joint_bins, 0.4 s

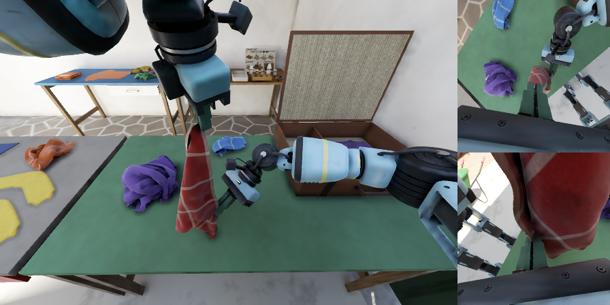R joints 104 27 -101 95 -45 53 -77, 396 31 951, -43 67 -61, 84 54 -1, 2. L joints 140 21 -80 104 104 -101 -154, 418 45 1234, 30 0 -95, -82 -51 -26, 3. Torso joints 454. Base. Head 0 41. Camera 169 0 1377, 75 0 -66, 0 -100 0

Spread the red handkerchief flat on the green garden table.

129 137 133 122 132 143 120 0 128 128 128 128 128 128 128 13 128 128 128 128 128 128
